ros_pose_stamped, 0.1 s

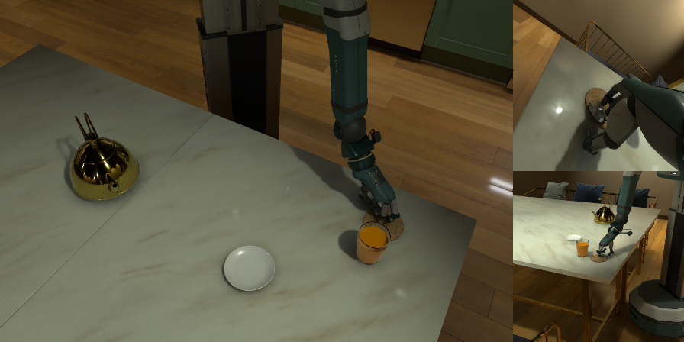R 625 189 3, 8 2 -100, 95 29 9, 30, tips 16 16 107, 16 78 108, 6 44 74. Camera 1202 -254 909, -65 15 -75, 24 97 -1
pose: {position: {x: 0.6252, y: 0.1886, z: 0.0028}, orientation: {x: 0.594, y: 0.803, z: 0.034, w: 0.026}}
gripper: {position: 0.0298}
thumb: {thumb_x: 0.0157, thumb_y: 0.0160, thumb_z: 0.1069}
index: {index_x: 0.0159, index_y: 0.0778, index_z: 0.1077}
middle: {middle_x: 0.0064, middle_y: 0.0437, middle_z: 0.0745}

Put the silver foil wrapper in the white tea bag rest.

pose: {position: {x: 0.6306, y: 0.1895, z: 0.0039}, orientation: {x: 0.595, y: 0.803, z: 0.034, w: 0.027}}
gripper: {position: 0.0295}
thumb: {thumb_x: 0.0156, thumb_y: 0.0157, thumb_z: 0.1067}
index: {index_x: 0.0160, index_y: 0.0772, index_z: 0.1076}
middle: {middle_x: 0.0064, middle_y: 0.0437, middle_z: 0.0746}
